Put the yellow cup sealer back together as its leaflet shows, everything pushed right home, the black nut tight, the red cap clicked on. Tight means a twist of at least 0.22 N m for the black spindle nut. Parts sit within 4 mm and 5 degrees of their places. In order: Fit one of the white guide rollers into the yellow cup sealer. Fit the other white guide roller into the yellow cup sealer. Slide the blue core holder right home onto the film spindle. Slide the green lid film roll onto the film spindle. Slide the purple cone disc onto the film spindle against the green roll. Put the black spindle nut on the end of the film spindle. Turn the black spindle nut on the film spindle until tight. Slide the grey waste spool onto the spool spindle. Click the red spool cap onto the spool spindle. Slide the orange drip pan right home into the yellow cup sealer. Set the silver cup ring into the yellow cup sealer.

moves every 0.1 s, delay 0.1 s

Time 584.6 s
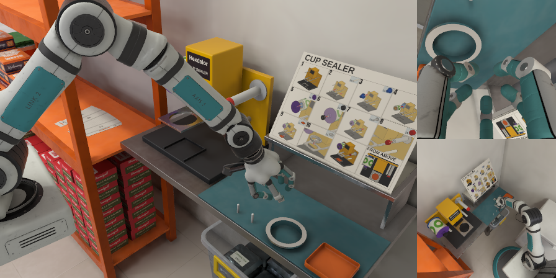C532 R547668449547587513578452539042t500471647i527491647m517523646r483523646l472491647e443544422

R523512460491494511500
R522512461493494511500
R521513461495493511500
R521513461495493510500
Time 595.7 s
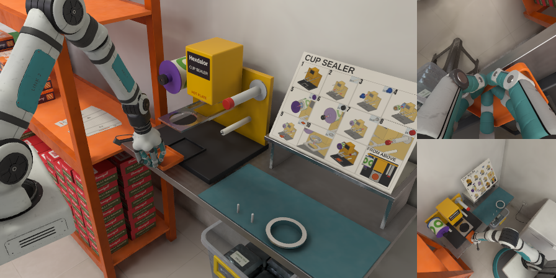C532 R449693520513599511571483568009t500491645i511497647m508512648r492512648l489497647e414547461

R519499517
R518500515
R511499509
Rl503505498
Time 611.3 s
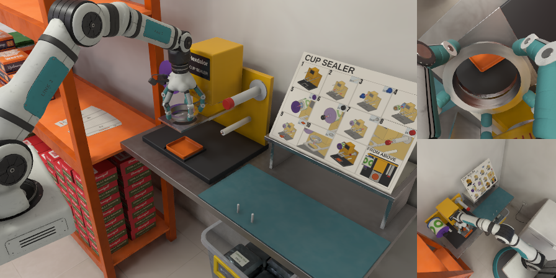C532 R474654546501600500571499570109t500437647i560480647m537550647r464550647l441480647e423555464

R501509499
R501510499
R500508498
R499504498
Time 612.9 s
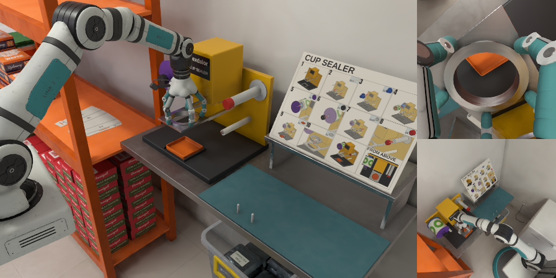C532 R475659546500600500571500570121t500431647i564479647m540555646r460554647l436479647e424557466

R499499498l499500500
R496488495i499500500l501501500
R491476490i497501500
R481474480
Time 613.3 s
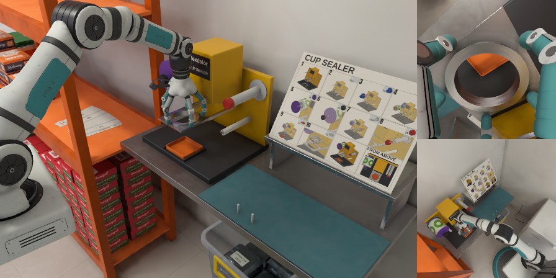C532 R474658545500600500571500570124t500430647i570477647m541557646r458557646l432478647e423556465

R472480472
R468483468i499500500
R467485467
R467485467
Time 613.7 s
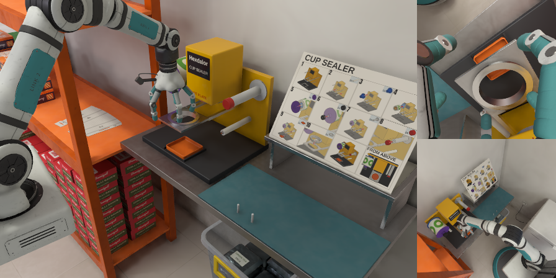C532 R463648535501600501571499570124t500430647i567478647m541557646r458557646l433478647e415542455

R470486470
R482491481
R494497493
hold
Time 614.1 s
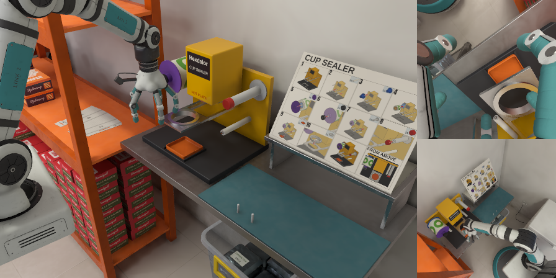C532 R451643523501600501571499570124t500430647i567478647m541557646r458557646l433478647e407533444

hold
hold
hold
hold
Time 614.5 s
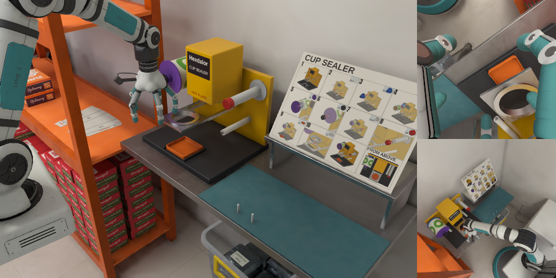C532 R451643523500600500571500570124t500430647i567478647m541557646r458557646l433478647e407533444

hold
hold
hold
hold
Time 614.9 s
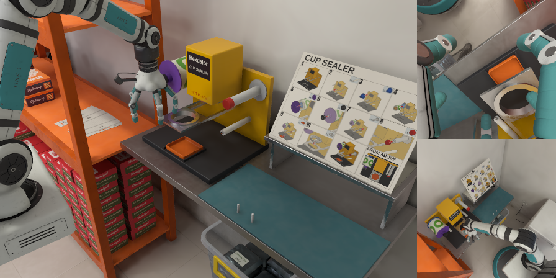C532 R451643523500600500571500570124t500430647i567478647m541557646r458557646l433478647e407533444

hold
hold
hold
hold
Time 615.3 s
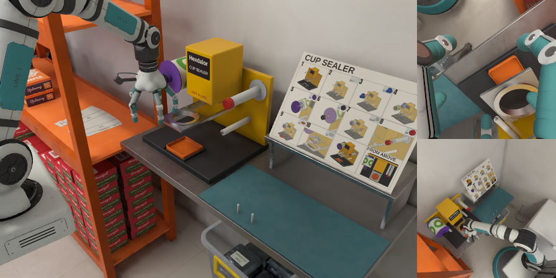C532 R451643523500600500571500570124t500430647i567478647m541557646r458557646l433478647e407533444

done
